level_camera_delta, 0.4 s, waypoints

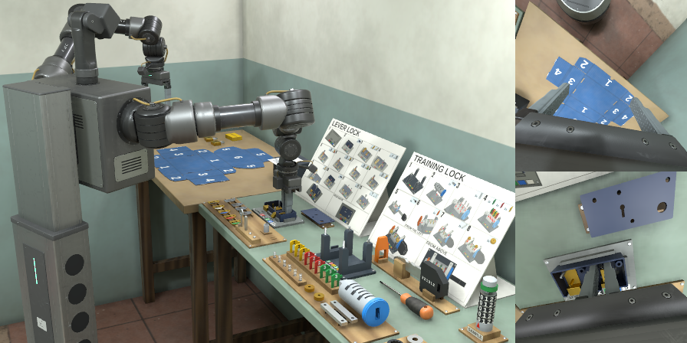R 94 776 1966, 0 100 0, 42 0 -91, 12. L -380 521 2410, 0 100 0, -77 0 64, 110. Base. Camera 1609, 0 31 95, 100 0 0

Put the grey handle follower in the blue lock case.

R494465490 L500500500 B500500500
